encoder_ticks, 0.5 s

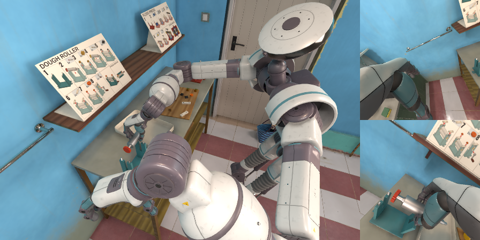R joints 99 20 -80 99 41 -100 93, 757 57 1019, 1 1 -100, 93 -36 0, 33, tips 21 31 153, 33 84 155, 9 85 154. L joints 75 67 -10 99 69 -100 13, 657 565 1294, 0 0 -100, -100 0 0, 119, tips 21 14 152, 30 -130 154, 6 -130 154. Torso joints 487. Base. Camera 516 785 1796, 1 -75 -67, -100 -1 0
3170,2277,1138,3175,2513,907,3103,33,21,31,153,33,84,155,9,85,154,2902,2811,1929,3177,2833,911,2193,119,21,14,152,30,-130,154,6,-130,154,487,0,0,2048

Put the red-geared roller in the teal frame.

3155,2215,1121,3098,2485,932,3111,18,24,59,145,32,70,151,8,72,149,2895,2813,1931,3179,2835,914,2195,119,21,14,152,30,-130,154,6,-130,154,489,0,0,2048
